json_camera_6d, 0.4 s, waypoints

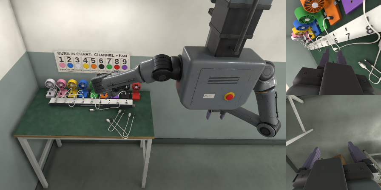R 521 161 1452, -7 77 63, 100 1 9, 94. L -284 7 1540, -64 44 64, 57 82 1, 28. Base. Camera 1133, 7 -77 -63
{"right": {"position": [0.521, 0.161, 1.452], "rotation": [-0.065, -0.636, 0.769, 0.996, 0.010, 0.093], "gripper": 0.094}, "left": {"position": [-0.284, 0.007, 1.540], "rotation": [0.516, -0.371, 0.772, 0.573, 0.819, 0.010], "gripper": 0.028}, "base": [0.000, 0.000, 0.000]}

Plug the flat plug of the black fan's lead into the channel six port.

{"right": {"position": [0.521, 0.161, 1.451], "rotation": [-0.065, -0.636, 0.769, 0.996, 0.010, 0.093], "gripper": 0.094}, "left": {"position": [-0.332, 0.025, 1.536], "rotation": [0.618, 0.070, 0.783, 0.318, 0.889, -0.330], "gripper": 0.028}, "base": [0.000, 0.000, 0.000]}
